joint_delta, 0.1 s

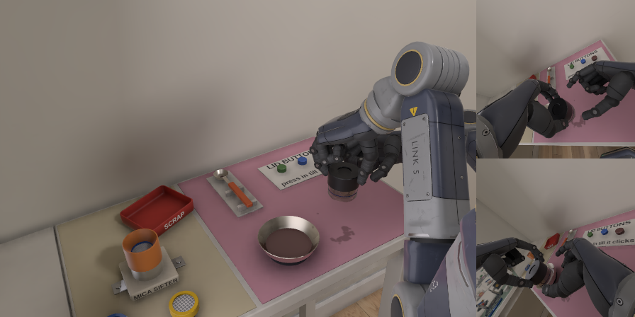R joints -76 18 113 102 65 -95 -1, 420 -91 934, -4 99 -16, 100 4 -2, 47, tips 15 4 124, 15 89 125, 6 44 74, -10 40 66, -21 39 60. L joints -48 30 -1 108 -30 -110 34, 408 -38 956, 1 0 -100, -100 -6 -1, 44, tips 20 -16 124, 24 -76 125, 6 -75 125, -10 -43 56, -22 -41 51. Torso joints 575. Base. Camera 87 460 1358, 65 -54 -53, -67 -73 -7

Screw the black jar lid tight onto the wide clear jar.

R495515519449531481462501t500500500i500500500m499500500r500500499l500499500 L501500500499502500497485t503444472i497531490m500529488r500500500l500500500 B500500500
